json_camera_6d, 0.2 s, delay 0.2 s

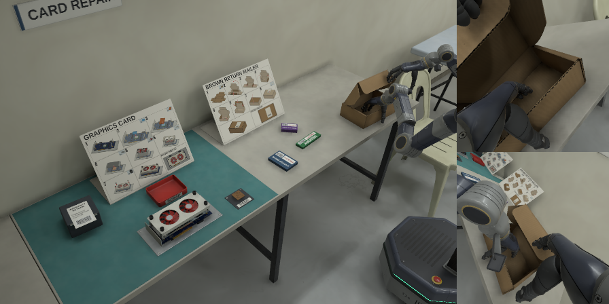R 858 -342 2003, -21 72 67, -94 -34 8, 96, tips 15 -12 123, 23 102 125, 4 106 126, -12 109 121, -28 105 102. L 765 -192 2088, 1 78 62, 38 58 -72, 96, tips 15 10 123, 22 -106 124, 4 -111 124, -12 -107 122, -28 -104 102. Base. Camera 1988, 0 -78 -63
{"right": {"position": [0.858, -0.342, 2.003], "rotation": [-0.281, 0.609, -0.741, -0.937, -0.341, 0.075], "gripper": 0.096, "thumb": [0.015, -0.012, 0.123], "index": [0.023, 0.102, 0.125], "middle": [0.004, 0.106, 0.126], "ring": [-0.012, 0.109, 0.121], "little": [-0.028, 0.105, 0.102]}, "left": {"position": [0.765, -0.192, 2.088], "rotation": [0.926, -0.241, 0.291, 0.378, 0.577, -0.724], "gripper": 0.096, "thumb": [0.015, 0.010, 0.123], "index": [0.022, -0.106, 0.124], "middle": [0.004, -0.111, 0.124], "ring": [-0.012, -0.107, 0.122], "little": [-0.028, -0.104, 0.102]}, "base": [0.000, 0.000, 0.000]}

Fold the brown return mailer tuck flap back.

{"right": {"position": [0.897, -0.343, 1.988], "rotation": [-0.308, 0.599, -0.739, -0.932, -0.346, 0.108], "gripper": 0.096, "thumb": [0.015, -0.012, 0.123], "index": [0.021, 0.106, 0.124], "middle": [0.004, 0.106, 0.125], "ring": [-0.013, 0.106, 0.122], "little": [-0.028, 0.104, 0.102]}, "left": {"position": [0.765, -0.183, 2.089], "rotation": [0.925, -0.245, 0.292, 0.380, 0.540, -0.751], "gripper": 0.086, "thumb": [0.015, 0.008, 0.123], "index": [0.022, -0.106, 0.124], "middle": [0.004, -0.092, 0.127], "ring": [-0.012, -0.107, 0.122], "little": [-0.028, -0.104, 0.102]}, "base": [0.000, 0.000, 0.000]}
